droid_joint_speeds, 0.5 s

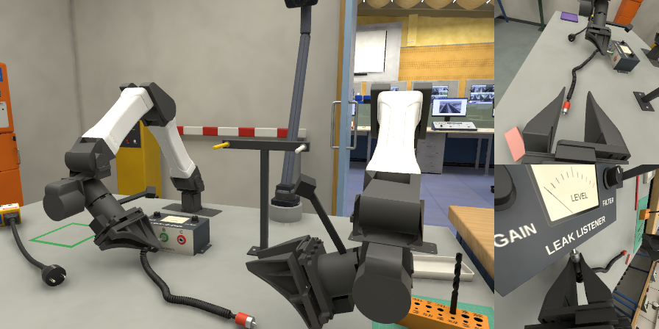R joints 4 33 94 56 46 -3, 391 -159 32, -9 69 -71, -7 71 70, 12. L joints -2 41 85 51 23 93, 497 138 108, 4 -92 -39, -100 -4 -1, 38. Camera 931 333 336, -88 -44 -17, -44 90 0

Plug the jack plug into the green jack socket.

[0.00, -0.05, 0.08, -0.02, -0.01, -0.03, 0.98, 0.00, 0.00, 0.00, 0.00, 0.00, 0.00, 0.49]
